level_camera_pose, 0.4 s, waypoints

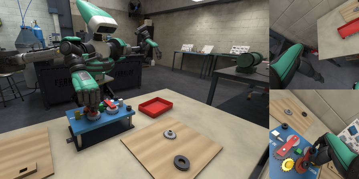R -152 246 441, 0 100 1, 67 1 -74, 17, tips 15 24 124, 15 69 125, 6 43 74, -10 41 65, -21 40 59. L 134 131 1017, 1 100 0, -83 1 55, 96, tips 15 12 123, 21 -106 124, 4 -106 125, -13 -107 122, -28 -104 102. Base. Camera 383, 1 36 93, 100 -3 0
R462561360500600501567501426017t500500500i500500500m500500500r500500500l500500500 L533533504501600500417501555096t500500500i500500500m500500500r500500500l500500500 B500500500

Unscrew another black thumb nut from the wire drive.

R462562360499600501485500401017i500499500r500499501l500499501 L534533504
